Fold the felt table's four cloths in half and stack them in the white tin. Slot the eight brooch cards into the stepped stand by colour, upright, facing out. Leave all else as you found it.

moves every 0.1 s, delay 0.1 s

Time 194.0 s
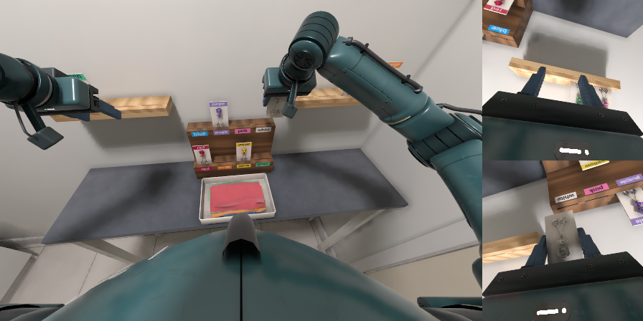C548 R522561363494580560401500489054e591548303 L412555336493577563401500489062e365539253 E500548

R489512518 L472485513
R490511517 L475486511501499501500
R491509514 L479488509
R493507511 L484492507501500500500
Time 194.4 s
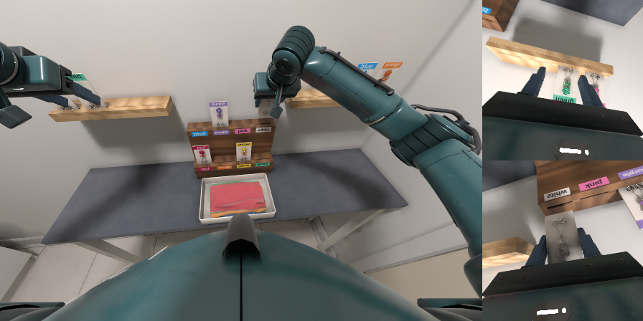C548 R518567370494580560401500489054e585550305 L401549341493576564401500489062e365538251 E500548

R495504507 L489494505
R498502504 L495497503
L499499501
hold
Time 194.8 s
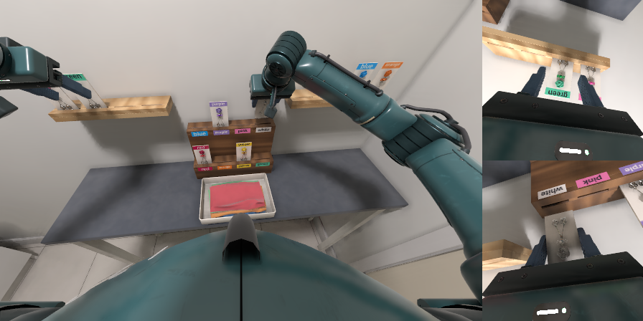C548 R516568373494580560401500489054e582550306 L397546343493576565401500489062e365538251 E500548

hold
R500501500 L500501502
R501503500 L499502505
R502505500 L499503508501500500500
R502506500 L499504509
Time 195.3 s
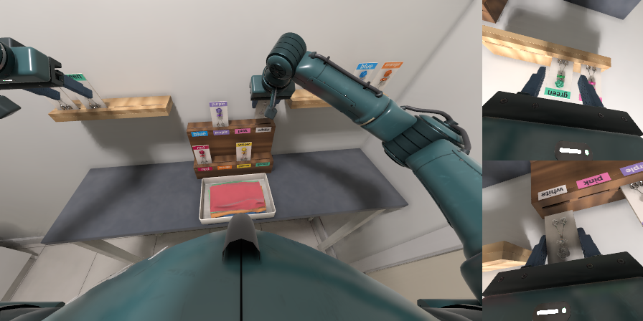C548 R516569373494579560401500489054e582551306 L397547345493576565401500489062e365538252 E500548

R502506501500499500500 L498505511
R501506501 L498506513
R501505500 L499506514
R501504500 L498506513
